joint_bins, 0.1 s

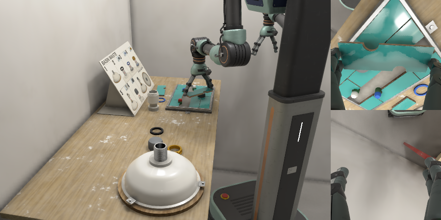R joints 6 0 109 0 -115 -90, 438 -242 200, -1 0 -100, 0 100 0, 126, tips 0 -75 146, 12 74 147, -12 74 147. L joints -23 2 113 2 -89 -76, 292 241 77, 0 0 -100, -23 97 0, 126, tips 0 81 142, 12 -80 143, -12 -80 143. Torso joints 881. Base. Camera -987 843 643, 86 -28 -43, -32 -95 -1

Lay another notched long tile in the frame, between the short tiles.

127 128 129 128 128 128 255 128 128 128 128 128 128 128 128 128 127 128 129 128 128 128 255 128 128 128 128 128 128 128 128 128 128 133 124 128
